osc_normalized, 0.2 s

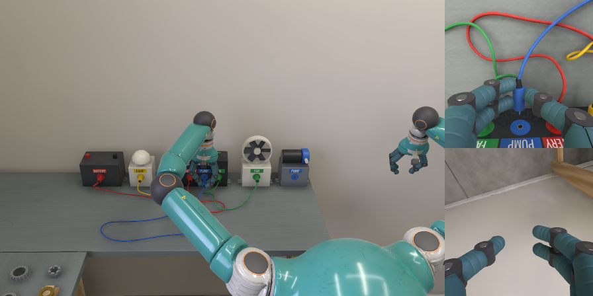R 471 -388 138, 28 -11 -95, 38 92 0, 32, tips 0 -25 145, 12 24 147, -12 24 146. L 613 274 59, -2 2 -100, 23 97 1, 8, tips 0 13 145, 12 -11 146, -12 -12 146. Base. Camera -593 439 905, 85 -16 -50, -18 -98 1

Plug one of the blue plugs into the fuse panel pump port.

[0.000, 0.000, 0.000, 0.000, 0.000, 0.000, 0.49, 0.000, 0.000, 0.000, 0.000, 0.000, 0.000, 0.000, 0.000, 0.000, 0.026, -0.006, -0.013, 0.000, 0.000, 0.000, 1.00, 0.000, 0.018, 0.006, 0.000, -0.012, 0.007, 0.000, -0.013, 0.006, 0.000, 0.000, 0.000]
